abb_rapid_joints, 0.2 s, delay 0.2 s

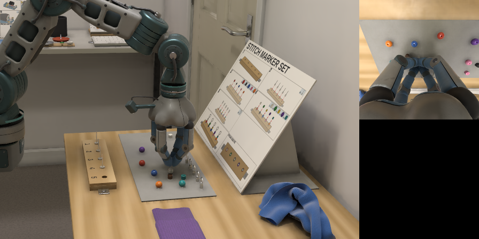R joints 65 -46 25 96 0 58 -62, 518 -280 41, 0 0 -100, 73 68 0, 0, tips 0 -8 157, 8 0 158, 0 9 158, -9 0 158. Torso joints 468. Base. Camera 204 -1452 580, 26 90 -34, 97 -26 4
MoveAbsJ [64.9,-46.4,25.4,96.1,-0.1,58.4,-61.6], vmax, fine, tool0;
g_MoveTo 0.0;
Set_thumb [0.0,-7.8,157.2];
Set_index [7.6,0.0,157.7];
Set_middle [0.0,8.7,158.1];
Set_ring [-9.0,0.0,157.7];
Set_torso [468.1];
Set_base [0.0,0.0,0.0];

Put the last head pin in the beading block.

MoveAbsJ [67.2,-47.6,20.1,99.8,-0.1,60.0,-62.7], vmax, fine, tool0;
Set_thumb [0.0,-2.5,154.5];
Set_index [-0.6,0.0,153.1];
Set_middle [0.0,-0.7,153.2];
Set_ring [-0.4,0.0,153.1];
